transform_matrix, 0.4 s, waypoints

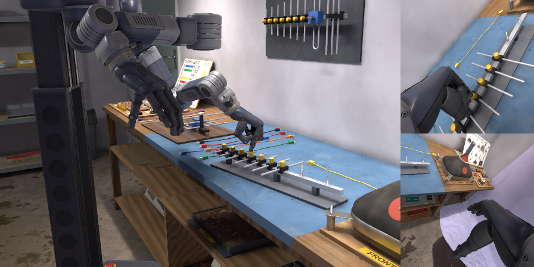R 290 -460 264, 0 0 -100, 94 -34 0, 96, tips 15 -12 123, 21 106 124, 4 106 125, -13 107 122, -28 104 102. L 508 -38 89, 2 -1 -100, -98 -20 -2, 0, tips 21 -44 80, 18 -44 123, 6 -44 75, -10 -40 66, -22 -39 60. Base. Camera 464 -1270 452, -9 97 -24, 100 9 -4
right matrix: 0.339 0.941 -0.002 0.290 0.941 -0.339 0.004 -0.460 0.003 -0.003 -1.000 0.264; gripper: 0.096; thumb: 0.015 -0.012 0.123; index: 0.021 0.106 0.124; middle: 0.004 0.106 0.125; ring: -0.013 0.107 0.122; little: -0.028 0.104 0.102
left matrix: 0.205 -0.979 0.019 0.508 -0.979 -0.205 -0.010 -0.038 0.014 -0.016 -1.000 0.089; gripper: 0.000; thumb: 0.021 -0.044 0.080; index: 0.018 -0.044 0.123; middle: 0.006 -0.044 0.075; ring: -0.010 -0.040 0.066; little: -0.022 -0.039 0.060
base: 0.000 0.000 0.000

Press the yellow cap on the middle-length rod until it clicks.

right matrix: 0.339 0.941 -0.003 0.291 0.941 -0.339 0.003 -0.461 0.002 -0.004 -1.000 0.263
left matrix: 0.205 -0.979 0.000 0.506 -0.979 -0.205 0.002 -0.039 -0.002 0.000 -1.000 0.096; thumb: 0.021 -0.044 0.081; index: 0.017 -0.049 0.125; ring: -0.010 -0.040 0.067
